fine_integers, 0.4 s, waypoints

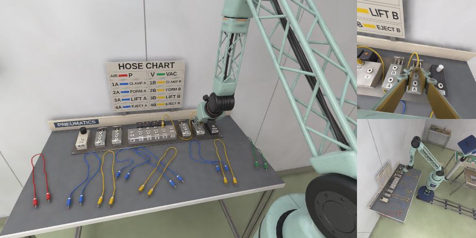R 56 -756 81, -2 -65 -76, -100 2 1, 22. Base. Camera 434 107 721, -23 -80 -56, -97 25 5
5575,-75645,8135,17916,-18174,6586,2151,0,0,0

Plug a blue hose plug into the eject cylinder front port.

5599,-73836,10744,18194,-18456,6245,2150,-3,0,0
